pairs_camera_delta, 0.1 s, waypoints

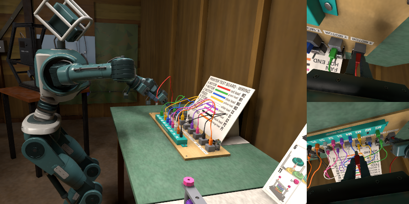R 10 -16 1248, 74 58 35, -26 -23 94, 13. L 107 32 1500, 66 66 36, -26 -25 93, 13. Base. Camera 467, 3 -97 -25

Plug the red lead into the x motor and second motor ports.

R: position x=+0 y=+0 z=+0 rotation rx=-0.1 ry=+0.0 rz=+0.2 grip=-13 | L: rotation rx=-0.1 ry=+0.1 rz=-0.1 grip=+13 | base forward=+0 left=+0 turn_left=+0.0
